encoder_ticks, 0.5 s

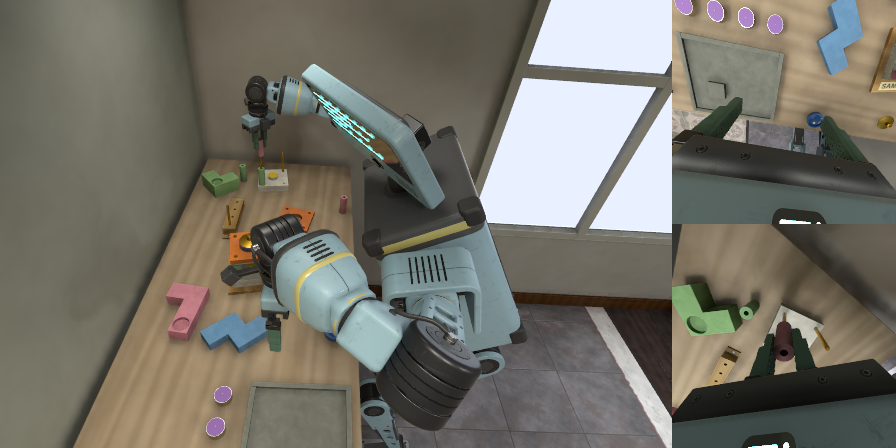R joints 128 59 -87 63 89 -100 44, 572 -531 962, 0 0 -100, -64 -77 0, 23. L joints 15 124 38 126 127 -85 50, 365 296 1058, 0 0 -100, 0 -100 0, 110. Torso joints 358. Base. Camera 275 786 1717, 0 -77 -64, -100 -5 7
3509,2718,1053,2764,3064,910,2548,23,2217,3459,2481,3483,3493,1084,2622,110,358,0,0,2048

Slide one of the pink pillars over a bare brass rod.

3472,2727,1056,2779,3062,944,2554,13,2217,3459,2481,3483,3493,1084,2622,110,358,0,0,2048
